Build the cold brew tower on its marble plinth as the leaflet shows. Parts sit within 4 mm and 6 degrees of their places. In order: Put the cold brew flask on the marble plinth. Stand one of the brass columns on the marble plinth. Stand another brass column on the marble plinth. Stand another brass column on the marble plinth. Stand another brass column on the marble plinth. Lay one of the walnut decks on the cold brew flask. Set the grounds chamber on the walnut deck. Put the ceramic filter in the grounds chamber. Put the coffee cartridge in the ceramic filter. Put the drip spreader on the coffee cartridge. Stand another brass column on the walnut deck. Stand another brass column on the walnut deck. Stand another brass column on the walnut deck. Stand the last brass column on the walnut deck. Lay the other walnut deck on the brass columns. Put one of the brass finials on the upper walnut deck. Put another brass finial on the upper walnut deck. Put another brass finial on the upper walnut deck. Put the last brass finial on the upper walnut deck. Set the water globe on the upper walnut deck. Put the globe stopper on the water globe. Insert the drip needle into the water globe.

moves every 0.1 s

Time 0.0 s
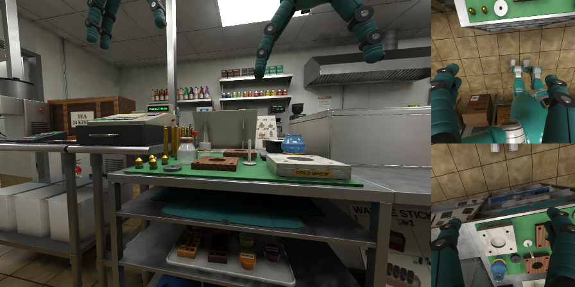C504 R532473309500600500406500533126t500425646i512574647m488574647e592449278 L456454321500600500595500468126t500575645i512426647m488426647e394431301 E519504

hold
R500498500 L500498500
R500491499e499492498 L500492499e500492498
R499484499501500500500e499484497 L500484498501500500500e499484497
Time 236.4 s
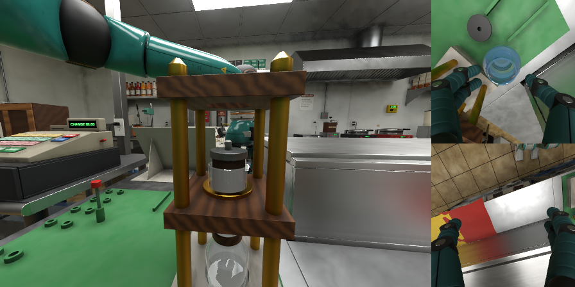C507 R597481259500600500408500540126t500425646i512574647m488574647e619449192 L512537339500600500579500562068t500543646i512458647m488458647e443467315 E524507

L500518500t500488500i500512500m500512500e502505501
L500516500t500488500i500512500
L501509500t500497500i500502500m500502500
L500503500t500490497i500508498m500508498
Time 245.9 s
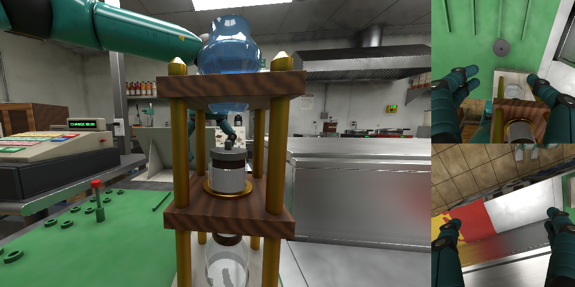C507 R597481259500600500408500540126t500425646i512574647m488574647e619449192 L491524340499600500600501494074t500546645i512455647m488456647e423457312 E524507

L499551507500503499500e502522505
L498551506500502500500e504522504
L498549506500502500500e505523504
L499546505
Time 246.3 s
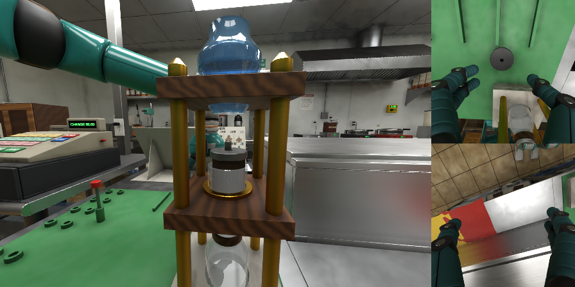C507 R597481259500600500408500540126t500425646i512574647m488574647e619449192 L490546343500600500599500490074t500546645i512455647m488456647e425468315 E524507

L499536504501501500500
L500523502
L500512500
hold
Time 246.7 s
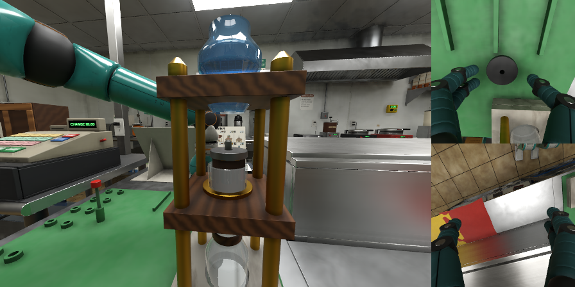C507 R597481259500600500408500540126t500425646i512574647m488574647e619449192 L490558344499600500599501489074t500546645i512455647m488456647e426474315 E524507

hold
hold
L500506501
L500513501t500496500i500504500m500504500
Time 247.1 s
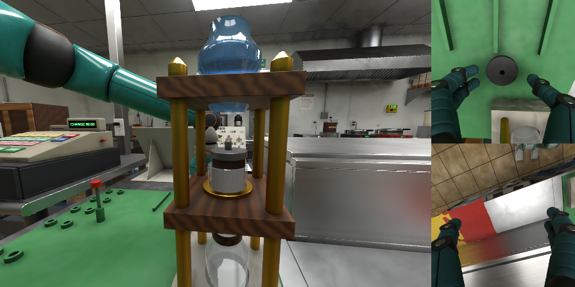C507 R597481259500600500408500540126t500425646i512574647m488574647e619449192 L490559344500600501599501489074t500546645i512455647m488456647e426474315 E524507

L500516500t500488500i500512500m500512500
L500514500t500488500i500512500
L499509500t500497500i500502500m500502500
L500503500t500492499i500506499m500506499
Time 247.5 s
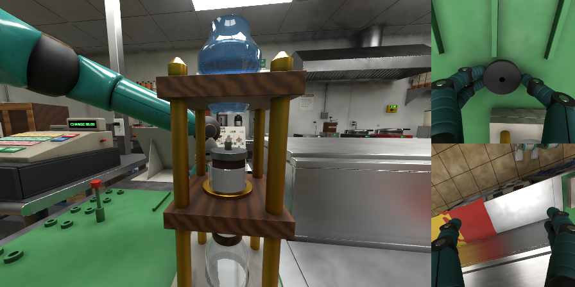C507 R597481259500600500408500540126t500425646i512574647m488574647e619449192 L490564344499600500599501489054t500536646i512465647m488465647e427478316 E524507

Lt500482496i500514498m500514498
Lt500479495i500517497m500517497
Lt500474491i500521495m500522494
L500500500t500473491
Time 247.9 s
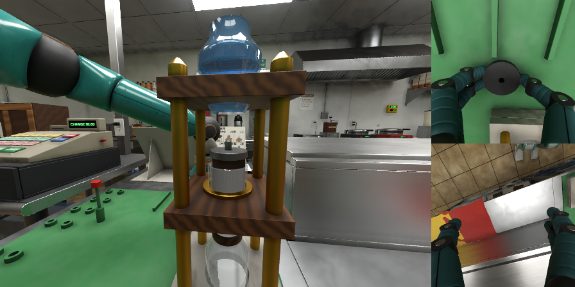C507 R597481259500600500408500540126t500425646i512574647m488574647e619449192 L490565344499600500599501489048t500532645i512468646m488467646e427478316 E524507

Lt500472490i500522494m500524493
Lt500472491m500524494
Lt500473491
hold
L500499500
L500493500
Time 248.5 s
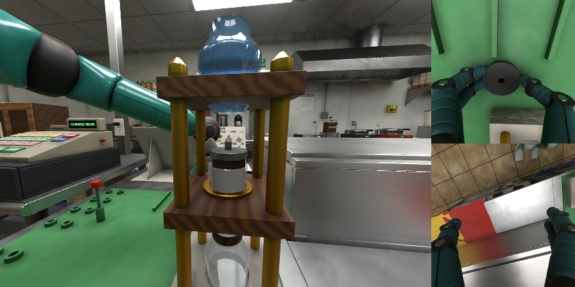C507 R597481259500600500408500540126t500425646i512574647m488574647e619449192 L490564344499600500599501489047t500532645i512469646m488467646e427478316 E524507

L500483500
L500469500
L500456500
L500448500
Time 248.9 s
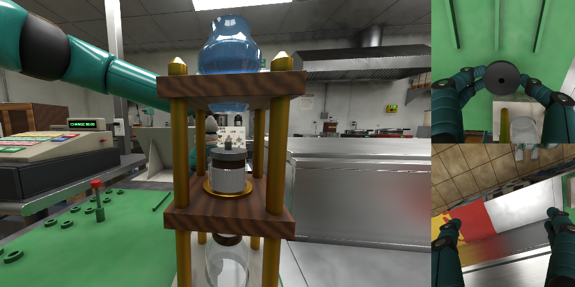C507 R597481259500600500408500540126t500425646i512574647m488574647e619449192 L490549344500600501599500489047t500532645i512469646m488467646e425471315 E524507

L500446500
L500446499e496472495
L500446499e498473495
L501449498499500500500e499477495
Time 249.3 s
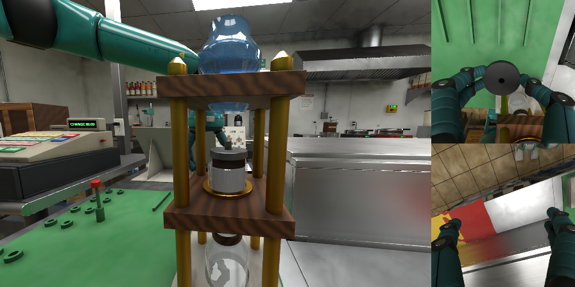C507 R597481259500600500408500540126t500425646i512574647m488574647e619449192 L490525344500600501599500489047t500532645i512469646m488467646e423459313 E524507

L501452496e500479494
L502451492499499500500e501477493
L504447489499498500500
L504448486498497501500
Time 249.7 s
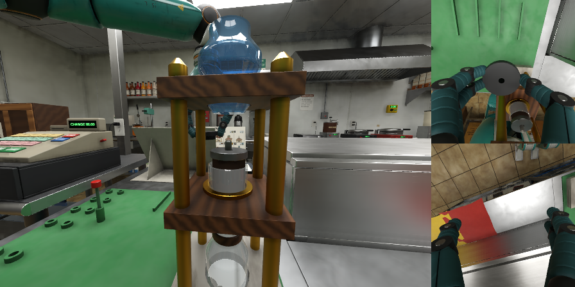C507 R597481259500600500408500540126t500425646i512574647m488574647e619449192 L491503340500600499600500491047t500532645i512469646m488467646e423449310 E524507

L505447484498497501500
L505448481498496500500
L506449478498496500500
L507451475498495500500
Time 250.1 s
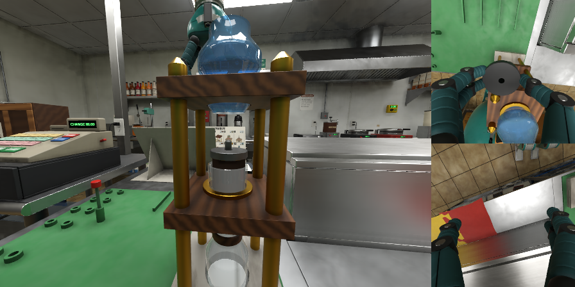C507 R597481259500600500408500540126t500425646i512574647m488574647e619449192 L494480331500600496600500497047t500532645i512469646m488467646e426440307 E524507

L508454472497495500500
L509458468497494501500e510478488
L510464463497493500500e509477487
L511476459496492500500
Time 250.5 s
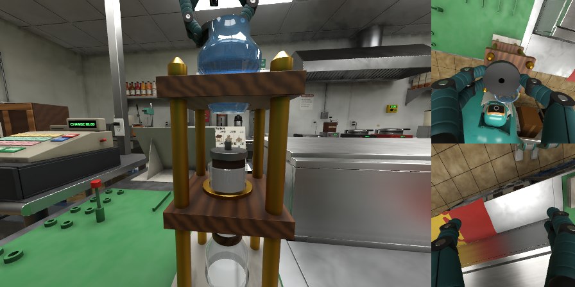C507 R597481259500600500408500540126t500425646i512574647m488574647e619449192 L498463316501600492600500507047t500532645i512469646m488467646e430430301 E524507

L511489459496492500500
L509502471497494500500
L505508484498497499500
L501507494
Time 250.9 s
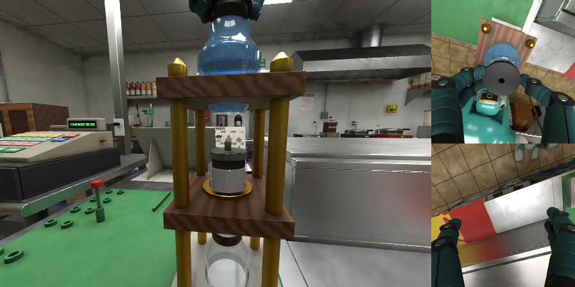C507 R597481259500600500408500540126t500425646i512574647m488574647e619449192 L501464305502599489599499514047t500532645i512469646m488467646e430428300 E524507

L500503499499500500500
L500500500
hold
Lt500474492i500521495m500523494
L500503501
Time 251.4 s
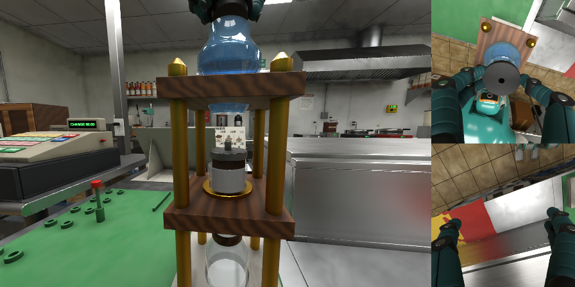C507 R597481259500600500408500540126t500425646i512574647m488574647e619449192 L501464305502599488599500514047t500532645i512469646m488467646e430428300 E524507

L500505501
L500505500
L501504500
L500504501
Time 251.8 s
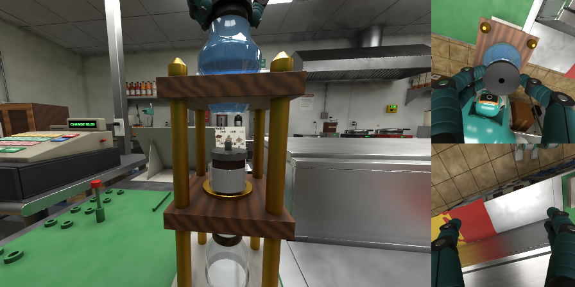C507 R597481259500600500408500540126t500425646i512574647m488574647e619449192 L502466305502599488599500514047t500532645i512469646m488467646e430429301 E524507

L500504501
L500504501501500500500
L500504499504500501500
L500504498507500502500
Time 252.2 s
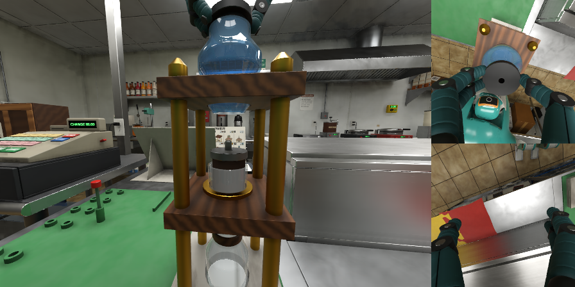C507 R597481259500600500408500540126t500425646i512574647m488574647e619449192 L501468305501600491599500514047t500532645i512469646m488467646e430429301 E524507

L501504498507500502500
L501504498506500502500
hold
hold
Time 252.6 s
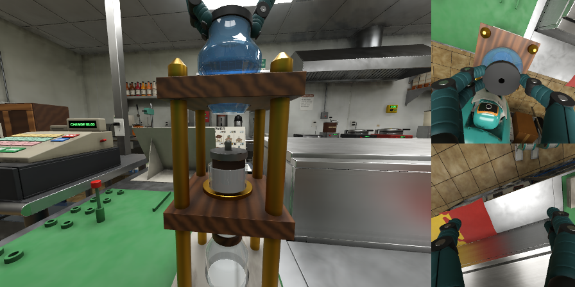C507 R597481259500600500408500540126t500425646i512574647m488574647e619449192 L502469305499600499599501514047t500532645i512469646m488467646e430428300 E524507

hold
Lt500485497i500511498m500513498
Lt500499500i500501500m500501500
Lt500501500i500499500m500499500
L500502500t500502500i500498500m500498500
Lt500503500i500497500m500497500
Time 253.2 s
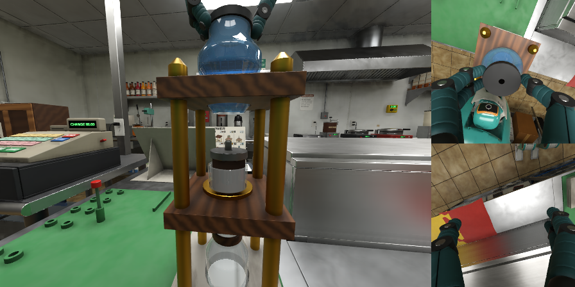C507 R597481259500600500408500540126t500425646i512574647m488574647e619449192 L502469305499600499599502514052t500535645i512467646m488465647e430428300 E524507

Lt500507500i500492500m500493500
Lt500510500i500490500m500490500
Lm500493500
hold
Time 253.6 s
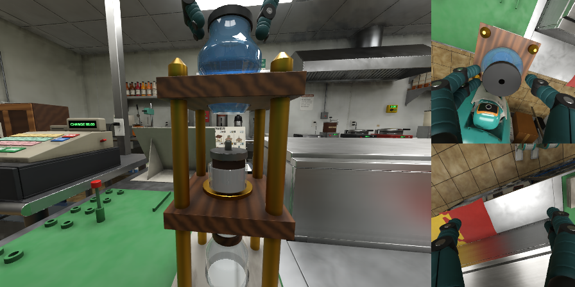C507 R597481259500600500408500540126t500425646i512574647m488574647e619449192 L502469305499600499599501514070t500544645i512457646m488457647e430428300 E524507

hold
L500497500
L500491500
L500483500t500492500i500508500m500508500
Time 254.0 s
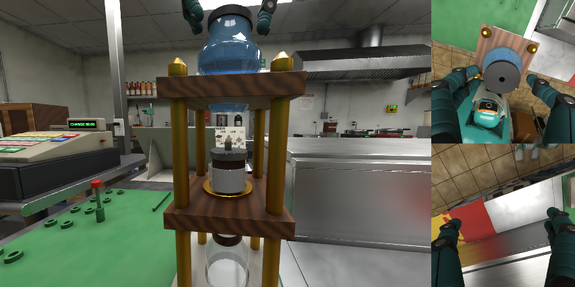C507 R597481259500600500408500540126t500425646i512574647m488574647e619449192 L502467305499600499599501514071t500545645i512457646m488457647e430427300 E524507

L498476500t500487500i500512500m500512500
L491477503t500488500i500512500m500512500
L480486509500502500500i500507500m500507500
L469499516500503500500t500494499i500505499m500505499
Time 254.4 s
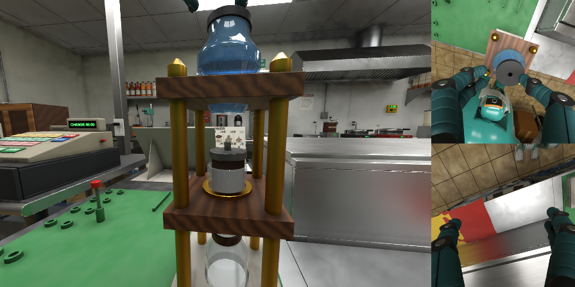C507 R597481259500600500408500540126t500425646i512574647m488574647e619449192 L495459307499600499599501513047t500532645i512469646m488468647e428426298 E524507

L461511520500503500500t500498500i500502500m500503500e464510501
L457518521500504500500t500496500i500504500m500504500e460513500
L458522520500504500500t500486497i500511498m500512498e459517499
L459525520500503500500t500499500i500501500m500501500
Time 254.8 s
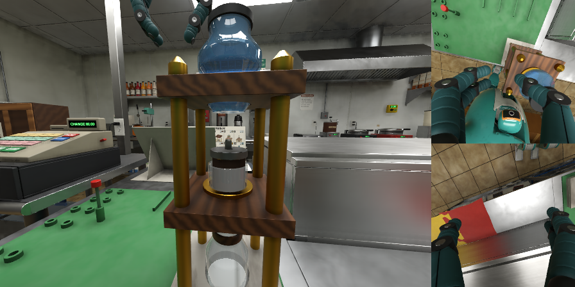C507 R597480259500600500408500540126t500425646i512574647m488574647e619449192 L477467316499600499600501507030t500523644i512476645m488476646e412431298 E524507

L460526519500503500500t500491498i500507499m500508498
L461529519500504500500t500506502i500497501m500496501
L461529519501504500500
L462530519501503500500
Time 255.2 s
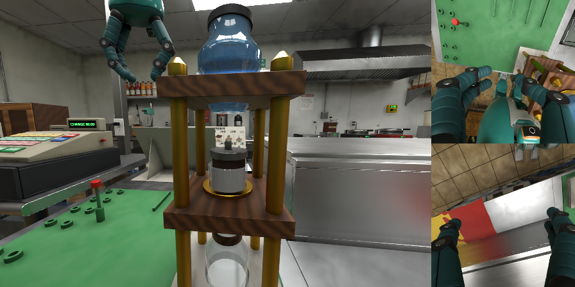C507 R597481259500600500408500540126t500425646i512574647m488574647e619449192 L460480324500600500600500502035t500527645i512474646m488474646e396440296 E524507

L463531518500503500500
L464533518500503500500
L465533518501503500500e478510487
L465534517500503500500
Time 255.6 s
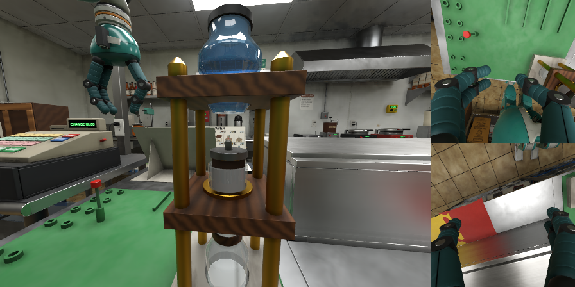C507 R597481259500600500408500540126t500425646i512574647m488574647e619449192 L444494332500600500600500497038t500528646i512474646m488473646e385447291 E524507

L465535516500503500500
L466537516501503500500
L468537516501503500500
L469539516500503500500
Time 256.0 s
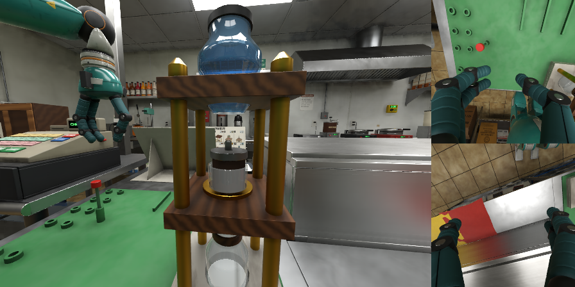C507 R597481259500600500408500540126t500425646i512574647m488574647e619449192 L429511339500600500600500492038t500528646i512474646m488473646e378452286 E524507

L470540515500502500500
L472539513501502500500
L476538512501502500500
L482533509
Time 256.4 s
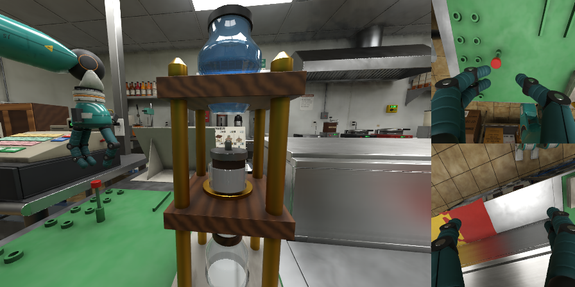C507 R597481259500600500408500540126t500425646i512574647m488574647e619449192 L417528345500600500599500489038t500528646i512474646m488473646e375456285 E524507

L490524505
L496513502
L498505501
hold
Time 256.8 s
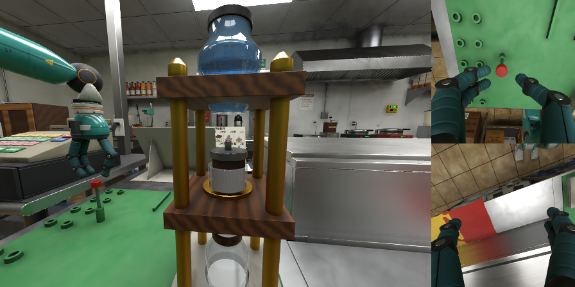C507 R597481259500600500408500540126t500425646i512574647m488574647e619449192 L415533346500600500599500489038t500528646i512474646m488473646e375457285 E524507

L500500500500501500500
hold
L500500500500500500500
L501503499
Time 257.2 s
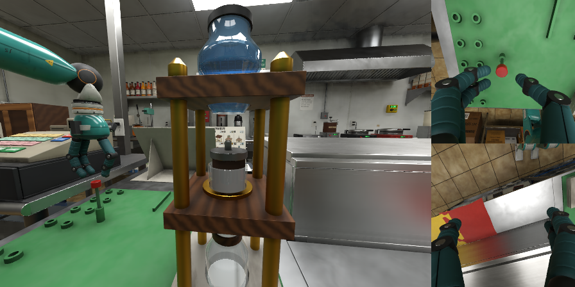C507 R597481259500600500408500540126t500425646i512574647m488574647e619449192 L415533346500600500599500488038t500528646i512474646m488473646e375457285 E524507

L501510499
L501515499t500492500i500507500m500507500
L501517499t500488500i500511500m500512500
L500513500t500488500i500511500m500512500
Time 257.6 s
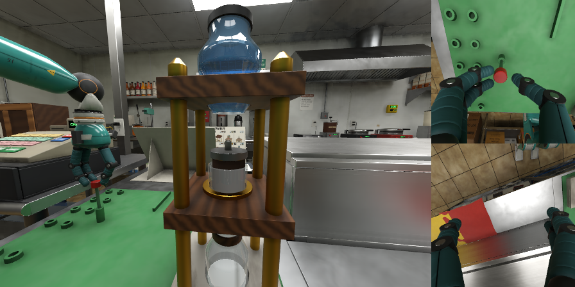C507 R597481259500600500408500540126t500425646i512574647m488574647e619449192 L416539345500600500599500488022t500520646i512481646m488481647e375459286 E524507

L500507500t500497499i500501500m500502500
Lt500489496i500508498m500508497
Lt500482492i500514495m500514495
Lt500475488i500520492m500520492
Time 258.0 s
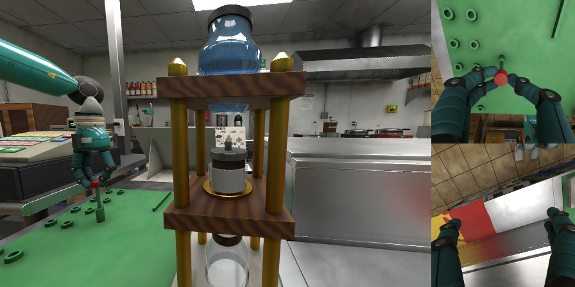C507 R597481259500600500408500540126t500425646i512574647m488574647e619449192 L416540345500600500599500488012t500514644i512484646m488486646e375459287 E524507

Lt500477488i500520492
Lt500477487i500521491
Lt500481491i500517494m500514495
Lt500484493i500515495m500511496
Li500515494
hold
L500497500
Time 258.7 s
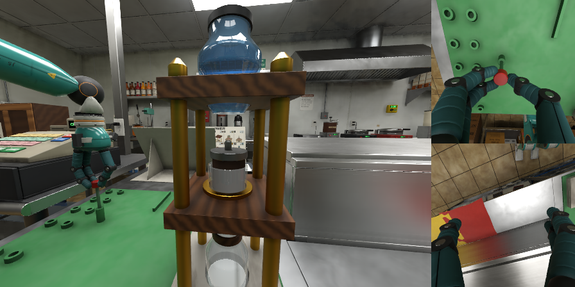C507 R597481259500600500408500540126t500425646i512574647m488574647e619449192 L416540345500600500599500488011t500513644i512484646m488486646e375459287 E524507

L500491500
L500481500
L500469500
L503460498
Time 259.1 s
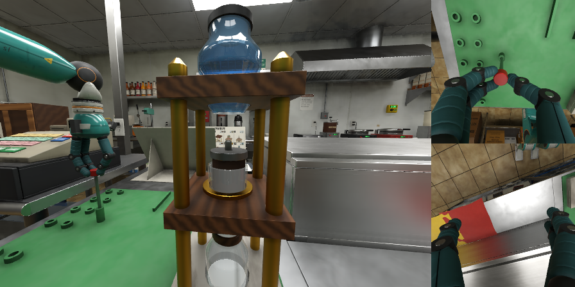C507 R597481259500600500408500540126t500425646i512574647m488574647e619449192 L416530345500600500599500488011t500513644i512484646m488486646e375457285 E524507

L509457496500499500500e500487496
L515457492
L522457489499498500500
L526460487
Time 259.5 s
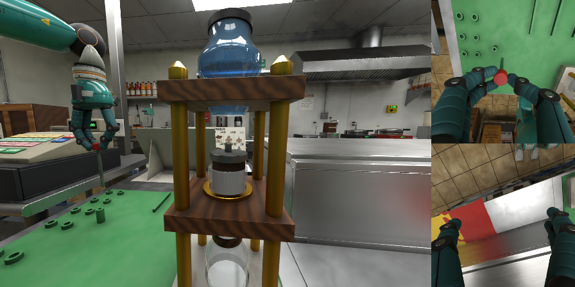C507 R597482259500600500408500540126t500425646i512574647m488574647e619449192 L424511341500600500600500491011t500513644i512484646m488486646e375453284 E524507

L528458487500498500500t500481491i500517493m500514495
L529459486500497500500t500480490i500518492m500515494
L530459485499497500500
L530460485499497500500t500481490m500514494
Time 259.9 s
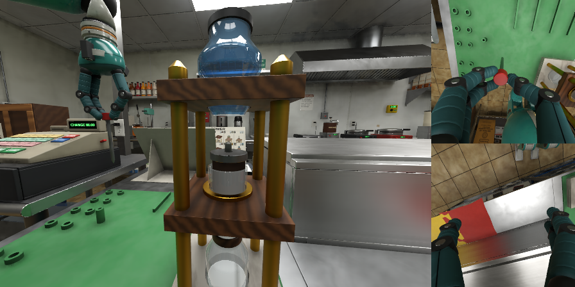C507 R597481259500600500408500540126t500425646i512574647m488574647e619449192 L437493335500600500600500495011t500513644i512484646m488487646e380449287 E524507

L531460485t500484493i500515494m500511496
L532461485500498501500e521483511
L532462484500497501500
L532462484499497500500
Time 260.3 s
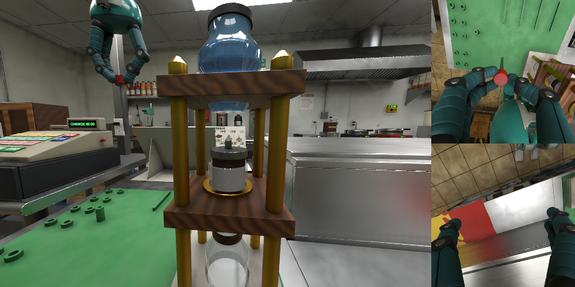C507 R597481259500600500408500540126t500425646i512574647m488574647e619449193 L450475329499600500600501499011t500513645i512484646m488487646e389442292 E524507

L532461484500497499500
L533464484500497500500
L534464483499497500500e531472501
L535464483499497500500e531465493
